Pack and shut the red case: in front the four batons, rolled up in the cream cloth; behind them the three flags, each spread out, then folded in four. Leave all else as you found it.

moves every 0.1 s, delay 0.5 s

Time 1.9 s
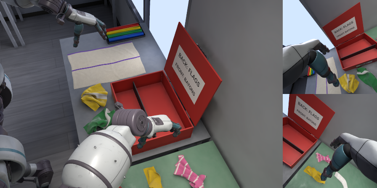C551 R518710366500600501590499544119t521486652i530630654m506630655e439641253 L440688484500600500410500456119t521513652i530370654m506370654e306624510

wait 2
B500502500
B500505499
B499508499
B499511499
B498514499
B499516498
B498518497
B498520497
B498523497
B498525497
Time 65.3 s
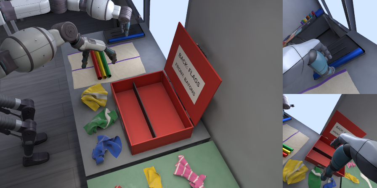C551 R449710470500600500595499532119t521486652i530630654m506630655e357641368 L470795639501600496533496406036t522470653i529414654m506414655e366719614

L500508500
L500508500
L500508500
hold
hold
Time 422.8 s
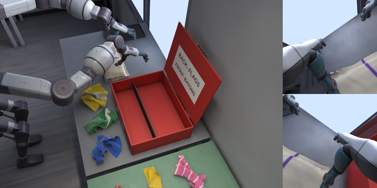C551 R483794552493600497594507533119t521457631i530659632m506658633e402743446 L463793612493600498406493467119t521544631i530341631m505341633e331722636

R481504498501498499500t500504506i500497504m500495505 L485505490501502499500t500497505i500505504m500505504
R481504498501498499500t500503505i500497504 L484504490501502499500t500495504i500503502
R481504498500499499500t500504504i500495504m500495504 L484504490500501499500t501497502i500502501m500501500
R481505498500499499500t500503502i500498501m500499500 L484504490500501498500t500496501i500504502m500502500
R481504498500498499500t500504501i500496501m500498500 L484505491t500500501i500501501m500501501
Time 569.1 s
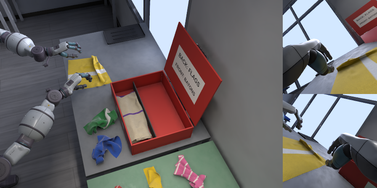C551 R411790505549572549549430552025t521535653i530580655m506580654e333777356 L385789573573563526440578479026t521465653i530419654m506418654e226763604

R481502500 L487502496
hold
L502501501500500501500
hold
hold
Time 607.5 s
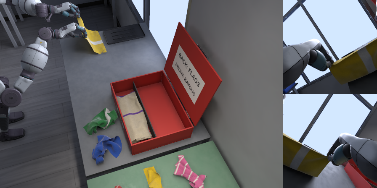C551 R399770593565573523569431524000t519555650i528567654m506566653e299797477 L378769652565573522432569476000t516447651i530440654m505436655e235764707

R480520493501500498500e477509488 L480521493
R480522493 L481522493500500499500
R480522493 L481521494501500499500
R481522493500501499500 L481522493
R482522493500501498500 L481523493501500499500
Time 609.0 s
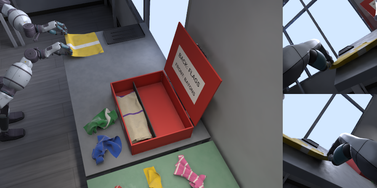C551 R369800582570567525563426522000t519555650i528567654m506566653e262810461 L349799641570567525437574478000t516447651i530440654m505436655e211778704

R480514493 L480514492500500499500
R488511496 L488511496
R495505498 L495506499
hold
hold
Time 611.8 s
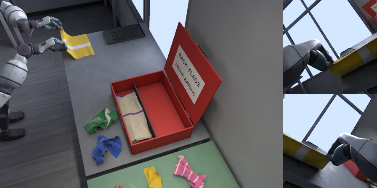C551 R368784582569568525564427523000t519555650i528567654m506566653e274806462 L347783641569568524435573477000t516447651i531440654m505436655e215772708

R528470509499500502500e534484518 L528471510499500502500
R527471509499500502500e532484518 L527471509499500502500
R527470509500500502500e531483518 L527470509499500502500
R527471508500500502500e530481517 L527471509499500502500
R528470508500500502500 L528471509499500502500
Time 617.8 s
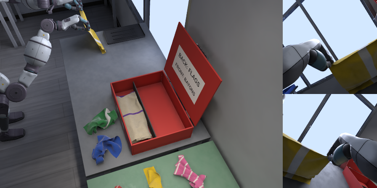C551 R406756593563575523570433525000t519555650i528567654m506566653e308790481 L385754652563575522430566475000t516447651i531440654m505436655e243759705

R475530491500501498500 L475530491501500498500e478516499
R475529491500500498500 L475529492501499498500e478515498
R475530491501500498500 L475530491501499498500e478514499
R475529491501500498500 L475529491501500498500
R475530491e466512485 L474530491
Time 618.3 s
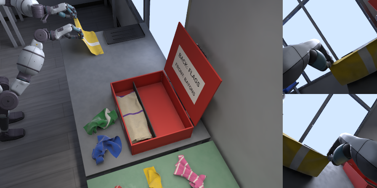C551 R393770588565572524568431524000t519555650i528567654m506566653e293800473 L372769648566572523432569476000t516447651i531440654m505436655e232767706

R476528490500500498500e467509486 L474528492501500498500
R475527491500500498500e466509487 L475528492
R476526491501501498500e466508488 L476526492501500498500
R477523491501501498500e467507490 L476523492
R478522491 L477522492501500498500
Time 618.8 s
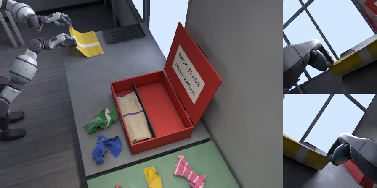C551 R380784584568569524565428523000t519555650i528567654m506566653e276806466 L360783643568569524435572477000t516447651i531440654m505436655e221774705

R478520492500500499500 L478520492
R480517493500500498500 L480518493500499499500
R481515494 L482515494500499499500e488505498
R484513494501500499500 L483513495501500499500
R485511494501500499500 L485511495501500499500
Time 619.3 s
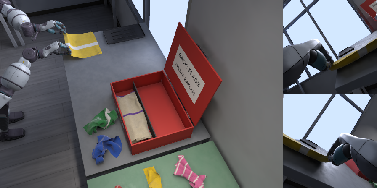C551 R368797579570567525563426522000t519555650i528567654m506566653e260810460 L347796639570567524437574478000t516447651i530440654m505436655e211779703

R487509495 L487509496
R489507496e488499495 L489507496
R492505496e491499495 L490506497
R493505497500500499500e492499496 L493504498500500499500
R496503498 L496502499
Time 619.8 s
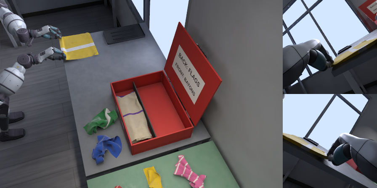C551 R359805576571565526562424522000t519555650i528567654m506565653e247812457 L338804636571565525438576479000t516447651i530440654m505436655e204782702

hold
hold
hold
hold
R502490501499500502500 L501491502500500502500
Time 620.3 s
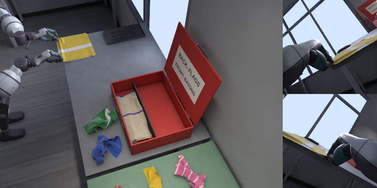C551 R354808574572564526560423521000t519555650i528567654m506565653e242811455 L333807634572564525439577478000t516447651i530440654m505436655e201783701

R504479503498500505500 L503480503499500505500e508490508
R506468503498501507500 L506469504498500507500e513485511
R507465503497500508500 L508464504497500508500e517484511
R509460503497500509500 L510459505497500509500e521483510
R510457503496500510500 L510456504497500510500e525481510
R511455504496500511500 L511454505496500511500e528479509
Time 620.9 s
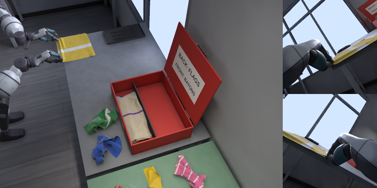C551 R354806575571565525561424522000t519555650i528567654m506565653e246811455 L333805634571565525438576478000t516447651i530440654m505436655e202781702

R512454504496500511500 L512454505496500511500e530479508
R512454504496500510500 L513455505496500510500e533477506
R512455504496500510500 L513455504497500510500e534477505
R512455504496500510500 L512454504497500510500e535477504
R512455504496500511500 L511454504496500511500e535476502
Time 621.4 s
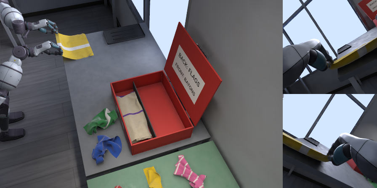C551 R358787576561576521572435525000t519555650i528567654m506566653e268806459 L337786636561576522428565475000t516446651i531440654m505436655e213773707

R510456503496499511500 L510455504496500511500e535476501
R509456503497499510500 L510456504497500510500e534475500
R508459502497500509500 L508459503497500509500e532477499
R508461503497501509500 L508460503497500509500e530477498
R507465503496500508500 L507465503497500508500e527479496
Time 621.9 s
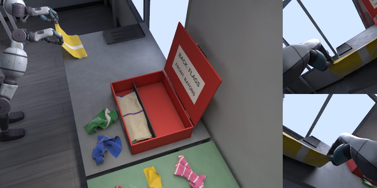C551 R363766578547587516582450529000t519556650i528567654m506566653e294799473 L342765637547587517418550471000t516446651i531440654m505436655e229762710

R507469502497500507500 L506469502498500507500e524481496
R505475501498500506500 L504475502498500506500e519484496
R503480501498500504500 L503480501499500505500e515487497
R502489500499500502500 L502488501
R501496500
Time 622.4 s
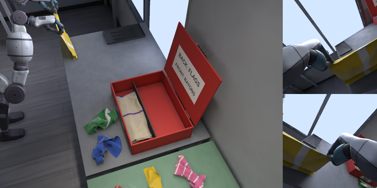C551 R367746579532594512589466531000t519556650i528567654m506566653e315786488 L346744639532594511411534469000t516446651i531440654m505436656e244750709

hold
hold
hold
B499500500
B491500500
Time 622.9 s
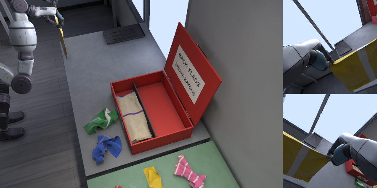C551 R368736580525596509591474532000t519556650i528567654m506566653e322779495 L347735639524597509409526468000t516446651i531440654m505436656e251745708

B477500501
B462500501
B455499501
B460499501
B475500501
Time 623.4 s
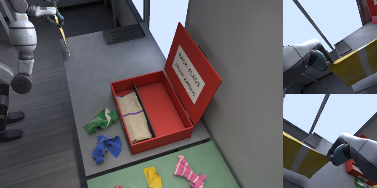C551 R368736580525596509591474532000t519556650i528567654m506566653e321779494 L347735639524597509409526468000t516446651i531440654m505436656e250745707

hold
hold
hold
hold
R496496497500500500500
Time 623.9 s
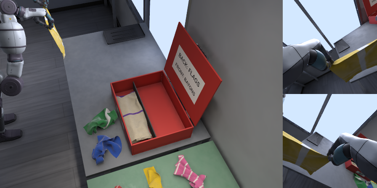C551 R349734574526596509591473532000t519556650i528567654m506566653e304779489 L328733633525596509409527468000t516446651i531440654m505436656e232745702

R497498498
hold
R502502501
hold
hold
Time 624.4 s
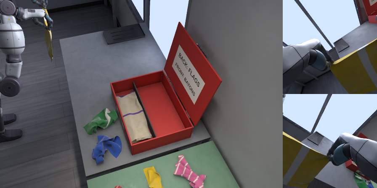C551 R351736574525596509591474532000t519556650i528567654m506566653e305779489 L330735634524597509409526468000t516446651i531440654m505436656e233745702

hold
hold
hold
hold
L500500500
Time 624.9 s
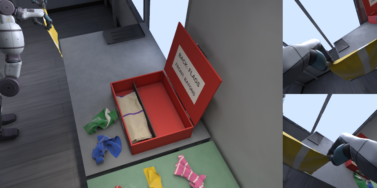C551 R351736574524597509591474532000t519556650i528567654m506566653e305779489 L330735634524597509409526468000t516446651i531440654m505436656e232745702

hold
hold
hold
hold
R500507499499500501500 L500507499499500501500
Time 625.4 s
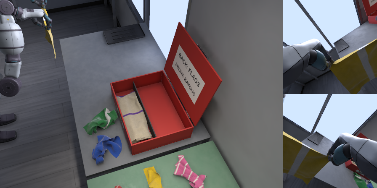C551 R351736574524597509591474532000t519556650i528567654m506566653e305779489 L330735634524597509409526468000t516446651i531440654m505436656e232745702

R500515498499501502500 L500515499499500502500
R501523498499501503500 L501523499499500503500
R502526499499500503500 L501526500499500503500
R504529501498500504500 L503530501499500504500
R506531502498500504500 L505532502499500504500
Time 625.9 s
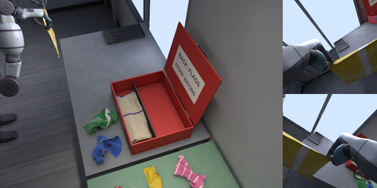C551 R351736574524597509591474532000t519556650i528567654m506566653e304779489 L330735634524597509409526468000t516446651i531440654m505436656e232746702

R509532503498500504500 L509532504498500504500e494510498
R513533504498500504500 L513533505498500505500e495509499
R517533505498500505500 L517532506498500505500
R520533507499500505500 L520533507498500505500
R522532508499500505500 L522533508499500505500
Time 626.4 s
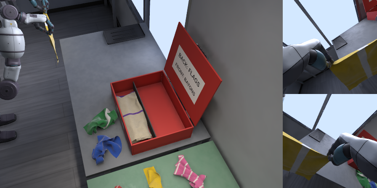C551 R351748574519598507592480532000t519556650i528568654m506566653e299785486 L330747633519598507408520467000t516446651i531440654m505436656e229752701

R523531508498500505500 L523531509499500505500
R524529509498500505500 L524529509498500504500
R525529509499500504500 L525529509498500504500e507505493
R526528509499500504500 L526528510498500504500
R527527509498500504500 L527526510499500505500
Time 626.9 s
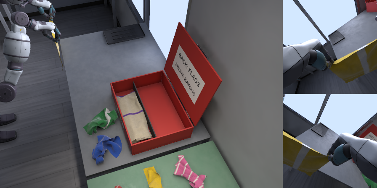C551 R358765576511599504594489533000t519556650i528568654m506566653e295789486 L337764636511599504406511467000t516446651i531440654m505436656e229757698

R528525510498500505500 L527526510498500505500
R529525511499500505500 L529525510498500504500
R530523511499500504500 L530524511498500504500
R531523511499500504500e510490514 L530522511499500504500
R531520511498500504500 L530520511499500504500
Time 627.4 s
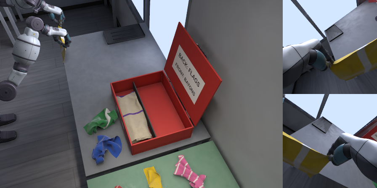C551 R370779581502600501594498533000t519556649i528568654m506566653e296789490 L349778640502600501406502467000t516446651i531440654m505436656e234760694

R531518511498500504500 L531518511499500504500
R530517511499500503500 L531517511499500504500e522494486
R530515511499500503500 L530515510499500504500
R528512510499500503500 L528511510499500503500
R527509510499500503500 L526510509499500503500
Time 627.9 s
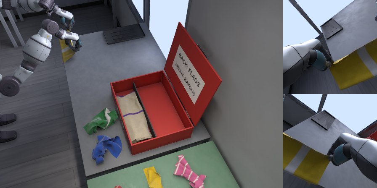C551 R384792586493600498594508533000t519556649i528568654m506566653e300785498 L363790645493600498406493467000t516446651i531440654m504436656e242761687

R524508509499500503500 L524507509499500502500
R523506508499500502500 L522507508499500502500
R520505507499500502500 L520505507499500502500
R516504506 L517504505500500502500
R513503505500500501500 L513503504500500501500
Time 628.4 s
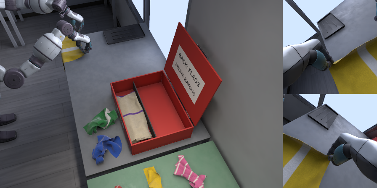C551 R399799590485599495593516533000t519557649i528568654m506566653e306778508 L378798650486599495407485467000t516446651i531440654m504436656e253758679

R509503504 L509503503500500501500
R506501502 L505501503
R502500501
hold
hold
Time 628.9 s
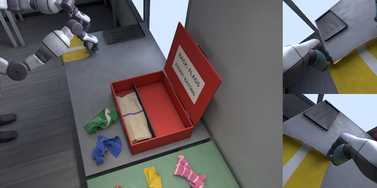C551 R408803594481598493592520532000t519557649i528568654m506567653e311771516 L387802654481598493408480467000t516446651i531440654m504436656e262755672

hold
hold
hold
hold
hold
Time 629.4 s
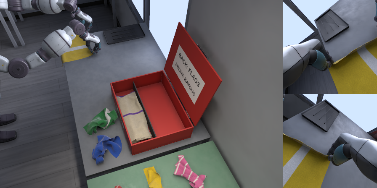C551 R410803595481598493592521532000t519557649i528568654m506567653e311770518 L389802654481598493408479467000t516446651i531440654m504436656e263754671

hold
hold
hold
hold
hold
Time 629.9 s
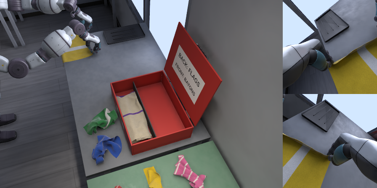C551 R410803595481598493592520532000t519557649i528568654m506567653e311770518 L389802654481598493408479467000t516446651i531440654m504436656e263754671

hold
hold
hold
hold
hold
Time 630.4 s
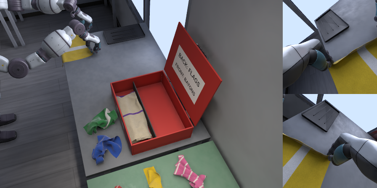C551 R410803595481598493592520532000t519557649i528568654m506567653e311770518 L389802654481598493408479467000t516446651i531440654m504436656e263754671

hold
hold
hold
hold
R505501501499500502500 L505501502499500502500
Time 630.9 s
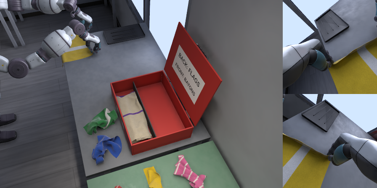C551 R410803595481598493592520532000t519557649i528568654m506567653e311770518 L389802654481598493408479467000t516446651i531440654m504436656e263754671

R510503503498500504500 L510503503499500504500
R513504505498500505500 L513504504499500505500
R513505505498500505500 L512505505499500505500
R512503504498500504500 L511503504498500504500
R511502503498500504500 L510502504498500504500
R509502504499500503500 L509502503499500504500
R508502503499500503500 L508503503500500503500
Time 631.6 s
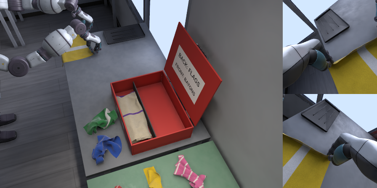C551 R412804595477597492592524532000t519557649i528568654m506567653e313765522 L391803655477597492409476468000t516446651i531440654m504436656e267751667

R507502502499500502500 L507503503500500502500
R505501502499499502500 L505501502500500502500
R503501501 L502500501
hold
hold
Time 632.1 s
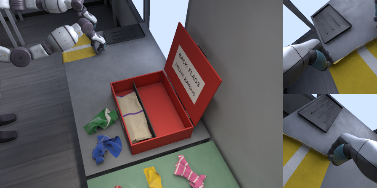C551 R417805597470595490589532531000t519557649i528568655m506567653e317755531 L396804657470595489411468468000t516446651i531440654m504436656e275745658

hold
hold
R500500500500500498500t506517493i501481492 L501500501500500499500t508477490i498519491m502512493
R501500500501500497500t504507497i501490495m500498498 L501500501500500498500t507489496i499507497m501504497
R501500500501500497500t503492502i501501499m500505500 L501500501501500497500t506505501i499491501m500492500
